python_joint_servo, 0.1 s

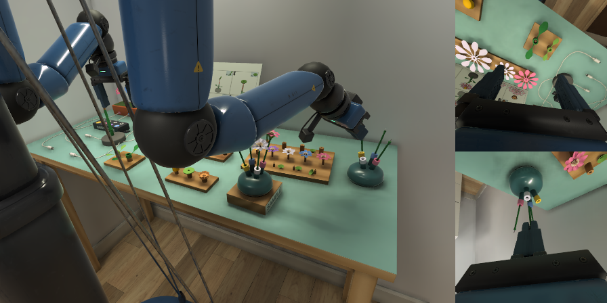R joints 17 -15 109 -17 -49 25, 463 -382 158, 60 -41 -68, 57 82 1, 3. L joints 17 -16 131 0 -110 0, 329 292 211, 10 3 -99, -29 96 0, 94. Torso joints 825. Base. Camera -201 -403 455, 75 45 -48, 48 -87 -7
right.servo_j([0.289, -0.265, 1.894, -0.303, -0.860, 0.431])
right.gripper.move(0.003)
left.servo_j([0.297, -0.279, 2.292, -0.001, -1.912, 0.001])
left.gripper.move(0.094)
torso.move(0.825)
base.move(0.000, 0.000, 0.000)

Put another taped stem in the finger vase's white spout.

right.servo_j([0.294, -0.257, 1.859, -0.308, -0.833, 0.437])
right.gripper.move(0.000)
